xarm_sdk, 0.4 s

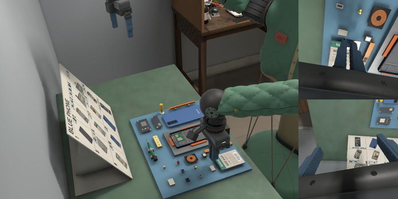R 781 -299 343, 0 0 -100, 0 100 0, 110. L 768 201 62, 0 0 -100, -26 -97 0, 8. Camera 1264 716 829, -39 -70 -60, -83 55 -10
right.set_servo_cartesian([781.3, -299.0, 343.5, -179.9, -0.1, 180.0])
right.set_gripper_position(850)
left.set_servo_cartesian([768.5, 201.2, 62.2, -180.0, 0.2, -15.2])
left.set_gripper_position(60)

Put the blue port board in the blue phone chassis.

right.set_servo_cartesian([781.6, -299.4, 343.1, -180.0, -0.2, 180.0])
left.set_servo_cartesian([715.0, 134.5, 68.9, -180.0, 0.2, -15.2])
left.set_gripper_position(4)
